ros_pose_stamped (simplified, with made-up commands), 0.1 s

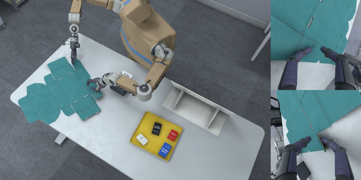R 503 -168 53, 41 53 -74, -45 -59 -67, 26, tips 0 -21 146, 0 21 147. L 497 70 28, 42 -52 -75, 46 -59 67, 23, tips 0 21 146, 0 -18 146. Base. Camera 850 1020 1602, -33 -41 -85, -83 55 5
right_pose: {position: {x: 0.5033, y: -0.1683, z: 0.0535}, orientation: {x: -0.883, y: 0.302, z: -0.117, w: 0.338}}
right_gripper: {position: 0.0260}
right_thumb: {thumb_x: 0.0000, thumb_y: -0.0213, thumb_z: 0.1465}
right_index: {index_x: 0.0000, index_y: 0.0213, index_z: 0.1466}
left_pose: {position: {x: 0.4966, y: 0.0697, z: 0.0278}, orientation: {x: 0.883, y: 0.306, z: 0.119, w: 0.336}}
left_gripper: {position: 0.0231}
left_thumb: {thumb_x: 0.0000, thumb_y: 0.0213, thumb_z: 0.1463}
left_index: {index_x: 0.0000, index_y: -0.0184, index_z: 0.1463}
base: {forward: 0.0000, left: 0.0000, turn_left: 0.000}

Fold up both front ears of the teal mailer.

right_pose: {position: {x: 0.5037, y: -0.1515, z: 0.0710}, orientation: {x: -0.884, y: 0.302, z: -0.117, w: 0.338}}
right_gripper: {position: 0.0250}
right_index: {index_x: 0.0000, index_y: 0.0202, index_z: 0.1471}
left_pose: {position: {x: 0.4962, y: 0.0701, z: 0.0256}, orientation: {x: 0.882, y: 0.305, z: 0.119, w: 0.338}}
left_gripper: {position: 0.0293}
left_index: {index_x: 0.0000, index_y: -0.0252, index_z: 0.1474}
base: {forward: 0.0001, left: 0.0000, turn_left: 0.000}
